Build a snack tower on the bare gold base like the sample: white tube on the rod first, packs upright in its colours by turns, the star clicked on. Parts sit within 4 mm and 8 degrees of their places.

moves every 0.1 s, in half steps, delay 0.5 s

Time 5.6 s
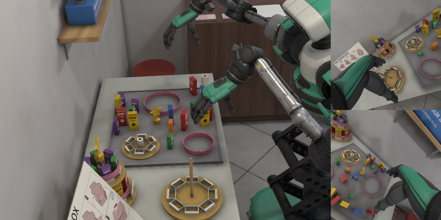C535 R506675614500600499401500488096t515488623i521606624m504606625r487607622l472604602e569672680 L525687511500600501599500512096t515512623i521394624m504394625r487393622l472396602e595677453

hold
L510500488
L526500471
L546500448
R503498499 L562500430
L574500419
L580500414
L580500414
L578500414
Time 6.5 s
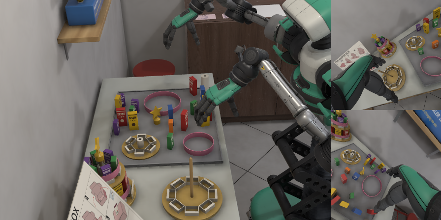C535 R506675614500600499401500488096t515488623i521606624m504606625r487607622l472604602e569672680 L528687507500600501599500512096t515512623i521394624m504394625r488393622l472396602e598678451

L577500415
L575498417e626500526
L563498428
L547500446
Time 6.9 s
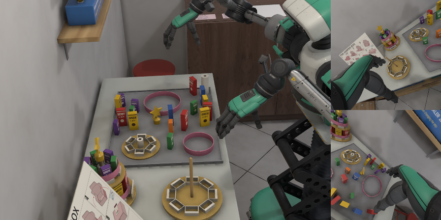C535 R506675614500600499401500488096t515488623i521606624m504606625r487607622l472604602e569672680 L544687490499600501599501512096t515512623i521394624m504394625r487393622l472396602e622678444

L527500469
L512500489
L503500499
hold
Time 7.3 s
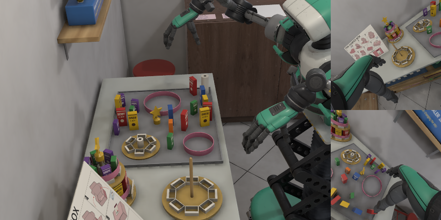C535 R506675614500600499401500488096t515488623i521606624m504606625r487607622l472604602e569672680 L560687473499600501599501512096t515512623i521394624m504394625r487393622l472396602e652676446

hold
Rm500498500
Ri498500500m500481499r500489501l500498501
Ri496500500m500456485r500458494l502476507
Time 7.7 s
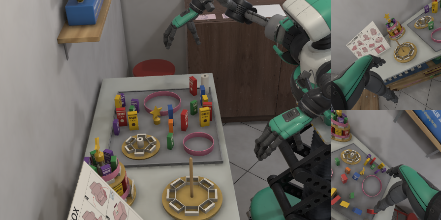C535 R506675614500600499401500488096t515488623i521606624m504606625r487607622l472604602e569672680 L565687467499600501599501512096t515512623i521394624m504394625r487393622l472396602e662678450

Ri495500500m502445462r502437467l506446496
Rm502459456r503449447l507439468
Ri498500500m502482469r502476456l505461455
Rr501496479l501489465
Rm500499493l500501483
Rr500500498
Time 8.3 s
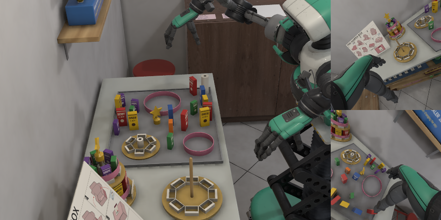C535 R506675614500600499401500488092t515488623i519606624m504584623r487590622l472598605e569672680 L565687467500600500599500513096t515512623i521394624m504394625r487393622l472396602e662678450

Rr500501496l501500497 B503503500
B509510501
Rr500500498 B518520501
Rr500500499 B527529502
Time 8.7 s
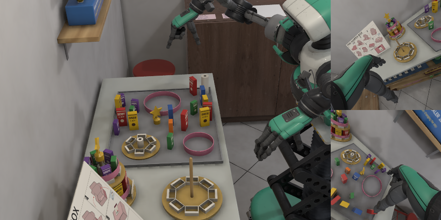C535 R506675614500600499401500488072t515488623i516605624m506544579r490539571l479538566e569672680 L565687467500600500599500513096t515512623i521394624m504394625r487393622l472396602e662678450

L493506489501500498500 B534536502
L494504492 B536539503
B536539503
B533535502
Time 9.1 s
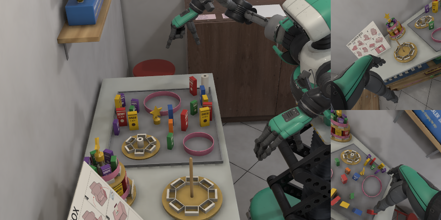C535 R506675613499600499401499488072t515488623i516605624m506543575r490540567l479539560e567672678 L564687467499600500599501513096t515512623i521394624m504394625r487393622l472396602e661677448

B528530502
B520522501
B512512501
hold
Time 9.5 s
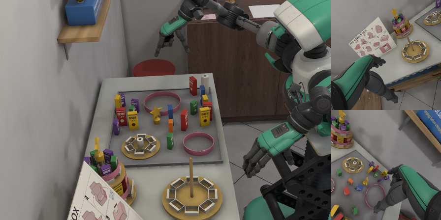C535 R493675596500600499401500487072t515488623i516605624m506543575r490540566l479539560e556672662 L553688449500600500599500513096t515512623i521394624m504394625r487393622l472396602e650677433

hold
hold
hold
hold
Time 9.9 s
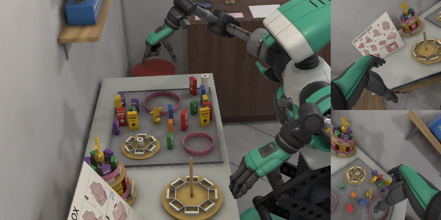C535 R482675580500600500401500487072t515488623i516605624m506543575r490540566l479539560e545672647 L543688434500600500599500514096t515512623i521394624m504394625r487393622l472396602e641677418

hold
hold
hold
hold
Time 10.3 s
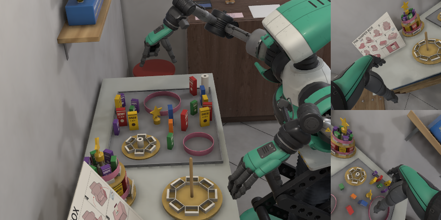C535 R483675580500600499401499487072t515488623i516605624m506543575r490540566l479539560e544672646 L543687435500600500599500514096t515512623i521394624m504394625r487393622l472396602e640677418

R502504507501498498500
R506514521505494491500
R513526544507490483500
R520536567508484475500e535506530
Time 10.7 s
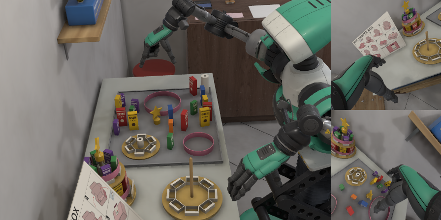C535 R482675579500600499401500486072t515488623i516605624m506543575r490540566l479539560e544672646 L543688434500600500599500514096t515512623i521394624m504394625r487393622l472396602e640677417

R531544588508474467500e543508535
R546548601506466462500e554514540
R558548609498462460500e563514541
R568544610489456461500e573514542
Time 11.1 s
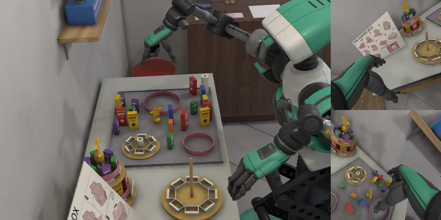C535 R483677581502600501401502485072t515488623i516605624m506543575r490540566l479539560e545672647 L543687434500600500599500514096t515512623i521394624m504394625r487393622l472396602e640677418

R576538610481452467500
R582532606471452472500
R584524598464452480500
R581516587459456491500
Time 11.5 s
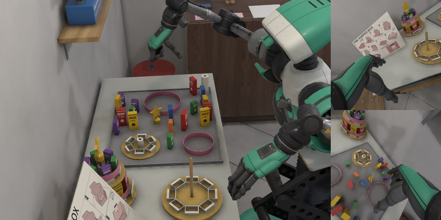C535 R490685599523597508408524469072t515488623i516606624m506543575r490540566l479539560e553674654 L543687434500600500599500514096t515512623i521394624m504394625r487393622l472396602e640677418

R575508574458462499500e576508518
R567504561460470506500e566512511
R554502549464476507500
R541500536472482510500
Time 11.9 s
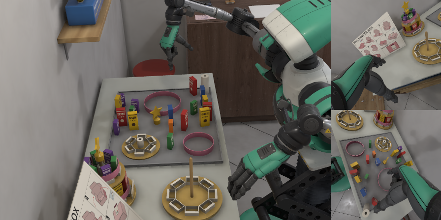C535 R506694621542590508432537437072t515488623i516606624m506543575r490540566l479539560e570678663 L543687434500600500599500514096t515512623i521394624m504394625r487393622l472396602e640677418

R526498523481490507500
R513498511491496503500
hold
R500500500
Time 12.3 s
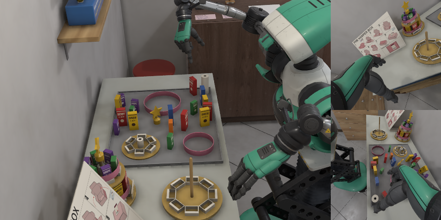C535 R521696637543590494453516413072t515488623i515606624m506543575r490540566l479539560e586680666 L543687434500600500599500514096t515512623i521394624m504394625r487393622l472396602e640678418

hold
hold
R502504501t500505501i500496501
R502516501t500510501i500490501
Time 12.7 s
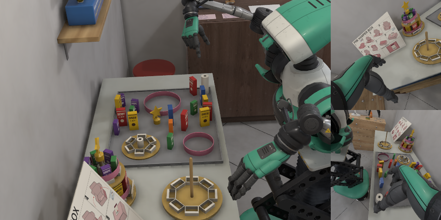C535 R527696642539591483461500408072t515488623i515606624m506543575r490540566l479539560e593681667 L543687434500600500599500514096t515512623i521394624m504394625r487393622l472396602e640678417

R501548503499498502500t500512501i500489501
R501580503t500513500i500487500
R501598503t500512500i500487500
R502598501t500513500i500487500
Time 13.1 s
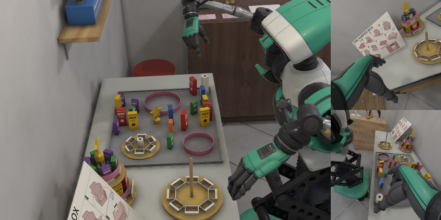C535 R527696642539591483461500408072t515488623i515605624m506543575r490540566l479539560e593681667 L543687434500600500599500514096t515512623i521394624m504394625r487393622l472396602e640678417

R502578501t500514500i500487500
R502554501t500506500i500496500m500500499l500500499
R500528500t500499500i500499500l500500499
Rt500502500i500498500l500501500
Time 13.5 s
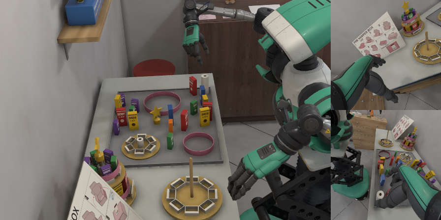C535 R528708643539591483462500408049t515503624i516590625m506543575r490540566l479539560e596681667 L543687434500600500599500514096t515512623i521394624m504394625r487393622l472396602e640678417

Rl500500501
Rt500504500
Rt500503500i500496500l500499500
Rt500501500i500499500
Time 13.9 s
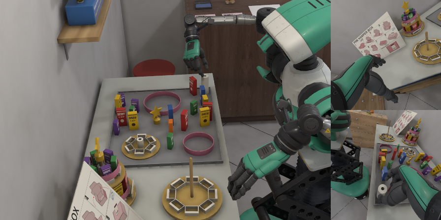C535 R528723643539591483462500408030t515515624i516578625m506543574r490540566l479539559e598681667 L543687434500600500599500514096t515512623i521394624m504394625r487393622l472396602e640678417

R500502500t500503500i500497500l500500499
R500506500t499500500i500501500m500500501
R499514502i499501500
R499518502499500502500t500499500l501500500
R500522500
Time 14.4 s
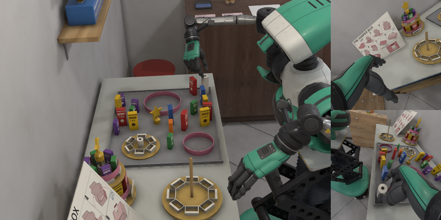C535 R527723643538591484461500408026t515518624i516574625m506543574r490540566l479539560e598680667 L543687434500600500599500514096t515512623i521394624m504394625r487393622l472396602e640678417

R500522500
R500520500
R500514500
R500510500
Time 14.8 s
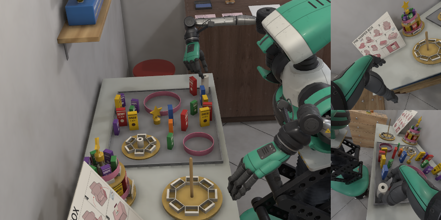C535 R527726643538591484461500408025t515519624i515575625m506543574r490540566l478539559e598680667 L543687434500600500599500514096t515512623i521394624m504394625r487393622l472396602e640678417

hold
hold
hold
Rt504507500i502498501
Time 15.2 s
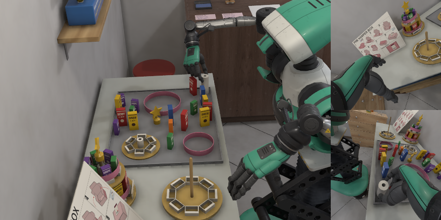C535 R527730643538591483461499408026t515518624i515575625m506543575r490540566l479539559e597680667 L543687434500600500599500514096t515512623i521394624m504394625r487393622l472396602e640678417

Rt503507500i502495499
Ri502495499
Rt501503500i502495499
Ri502495499
Ri502495499
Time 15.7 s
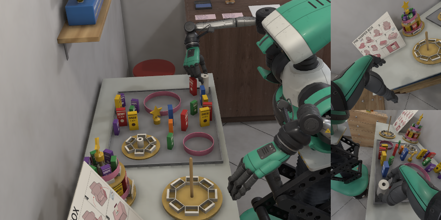C535 R527731643538591483461499408026t515518624i515575625m506543575r490540566l479539559e597680667 L543687434500600500599500514096t515512623i521394624m504394625r487393622l472396602e640678417

Ri501495499
Rt500502500i501495499
Rt500503500i501495499
Rt500505499i501495499
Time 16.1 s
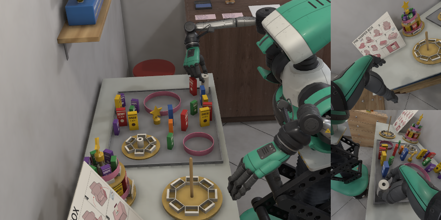C535 R527731643538591483461499408016t518525625i518569625m506543575r490540566l479539559e597680667 L543687434500600500599500514096t515512623i521394624m504394625r487393622l472396602e640678417

Rt501506499i501495499
hold
R501494498t502506499i501495499
R501470498
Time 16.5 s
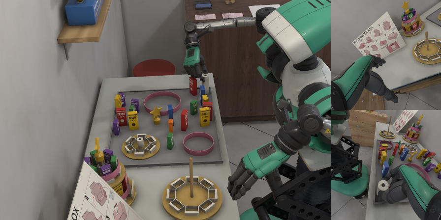C535 R527731643538591483461499408016t518524625i520566624m506543575r490540566l479539559e597680667 L543687434500600500599500514096t515512623i521394624m504394625r487393622l472396602e640678417

R500440494
R495410475e500502500
R492392453e489506501
R488394427501500498500
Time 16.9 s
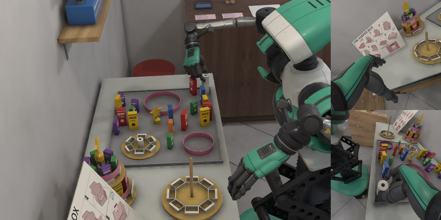C535 R527731643538591483461499408015t519525625i521566624m506543575r490540566l479539559e597680667 L543687434500600500599500514096t515512623i521394624m504394625r487393622l472396602e640678417

R485408407
R482424391501498498500
R481434383
R481444376500498500500
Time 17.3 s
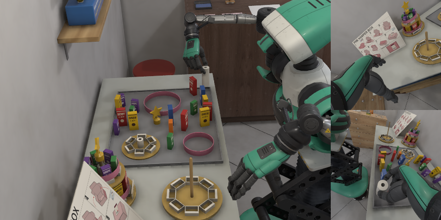C535 R527717640537591483461499408015t520525625i522566624m506543575r490540566l479539559e598680667 L543687434500600500599500514096t515512623i521394624m504394625r487393622l472396602e640678417

R481452374
R479460374500500500500
R478464371500500500500
R477470369500498500500e403482467
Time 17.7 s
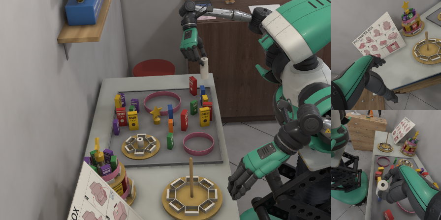C535 R524698620538591485462500407015t520525625i522566624m506543575r490540566l479539559e591680667 L543687434500600500599500514096t515512623i521394624m504394625r487393622l472396602e640678417

R477474367e403476456
R477476367500500500500e404472446
R477482367500500500500
R477484367
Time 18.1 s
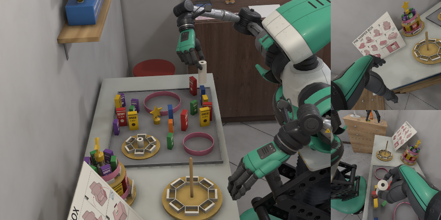C535 R520688593539591486463502407015t520525625i522566624m506543575r490540566l479539559e575679664 L543687434500600500599500514096t515512623i521394624m504394625r487393622l472396602e640678417

R475486366500500500500
R475488366e422474410
R475492366499498502500e432468403
R475496366499498502500e440474397
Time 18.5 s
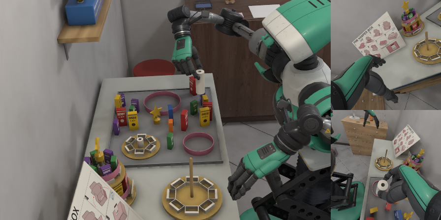C535 R516683566540591488465503406015t520525625i522566624m506543575r490540566l479539559e555674655 L543687434500600500599500514096t515512623i521394624m504394625r487393622l472396602e640677418

R476498364e448474387
R476506364502500501500e457484384
R475506366e468480376
R475516368e477492375
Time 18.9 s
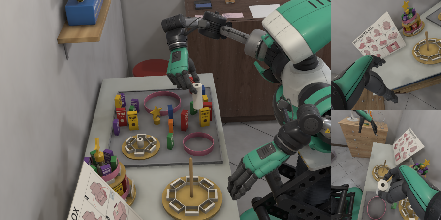C535 R512680538541591489466504406015t520525625i522566624m506543575r490540566l479539559e537669638 L543687434500600500599500514096t515512623i521394624m504394625r487393622l472396602e640677418

R476520377499500502500e488498381
R481536408e494510412
R487536443499500502500e498512447
R491526476e499506477
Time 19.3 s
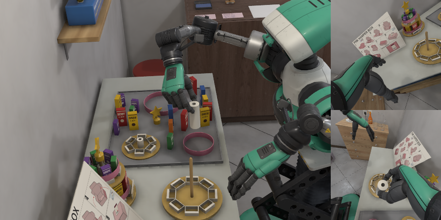C535 R508680510541591491468505406015t520525625i522566624m506543575r490540566l479539559e526664614 L543687434500600500599500514096t515512623i521394624m504394625r487393622l472396602e640677418

Re499504496
hold
hold
hold
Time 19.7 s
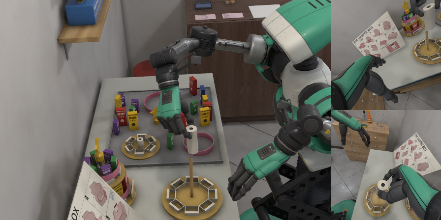C535 R504685487542591492468506405015t520525625i522566624m506543575r490540566l479539559e523663590 L543688434500600500599500514096t515512623i521394624m504394625r487393622l472396602e640678417

hold
R499500502499500502500
R499502504499500504500
R499502504499500504500
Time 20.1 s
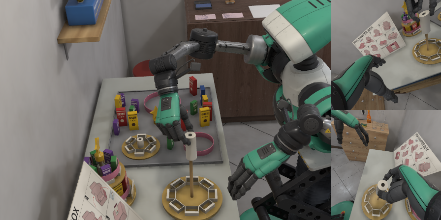C535 R504687485541591491468505405015t520525625i522566624m506543575r490540566l479539559e522665587 L543687434500600500599500514096t515512623i521394624m504394625r487393622l472396602e640678418

R501502503
R502506501
R500508500
R500512500
R500514500
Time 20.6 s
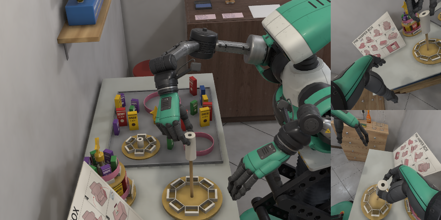C535 R503687485540591491468504405015t520525625i522566624m506543575r490540566l479539559e522665588 L543687434500600500599500514096t515512623i521394624m504394625r487393622l472396602e640678417

R500510500
hold
R502500501
hold
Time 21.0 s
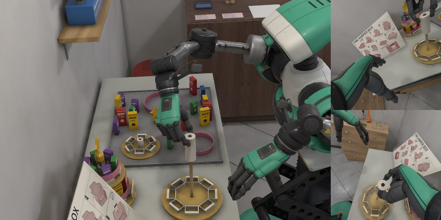C535 R503688485539592491468504405015t520525625i522566624m506543575r490540566l479539559e522665589 L543687434500600500599500514096t515512623i521394624m504394625r487393622l472396602e640678417

hold
R499514502
R499532502
R499556502
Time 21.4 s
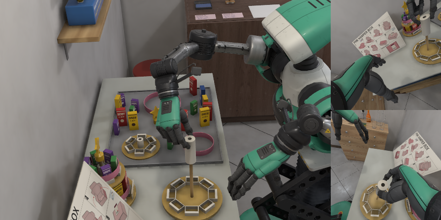C535 R503691485539592491468504405015t520525625i522566624m506543575r490540566l479539559e522666589 L543687434500600500599500514096t515512623i521394624m504394625r487393622l472396602e640678417

R500572500e495526509
R500584500
R500586500
R502586501
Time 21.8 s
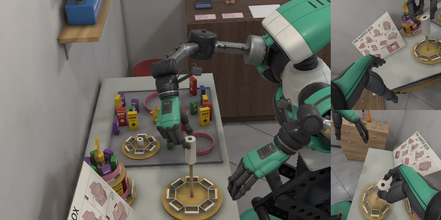C535 R503692486539592490468504405015t520525625i522566624m506543575r490540566l479539559e522667590 L543687434500600500599500514096t515512623i521394624m504394625r487393622l472396602e640678417

R502580501
R502570501e499530502
R500558500e500522500
R500540500
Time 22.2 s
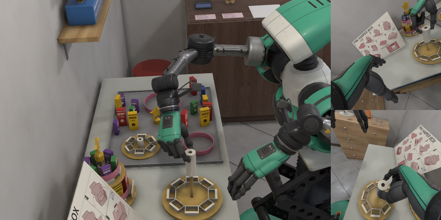C535 R503706486539592491468504405015t520525625i522566624m506543575r490540566l479539559e521673592 L543687434500600500599500514096t515512623i521394624m504394625r487393622l472396602e640677418

R500528500
R500512500
hold
hold
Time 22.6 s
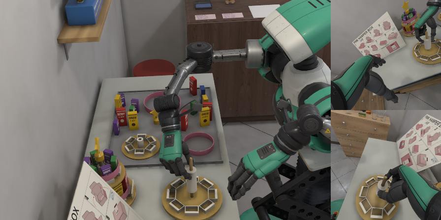C535 R503723486539592491468504405015t520525625i522566624m506543575r490540566l479539559e520681592 L543687434500600500599500514096t515512623i521394624m504394625r487393622l472396602e640677418

hold
Rt499500500i500497500
R499498502t499500500i500499500
Rt500499500i500501500
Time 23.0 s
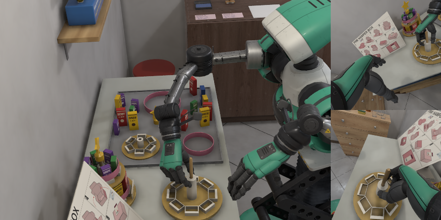C535 R503729485539592490468504405015t520525625i522566624m506543575r490540566l479539559e520684592 L543687434500600500599500514096t515512623i521394624m504394625r487393622l472396602e640677418

Rt500499500i500502500
Rt500498500i500502500
Ri500502500
Rt499496500i499503500
Rt497497500i496504501
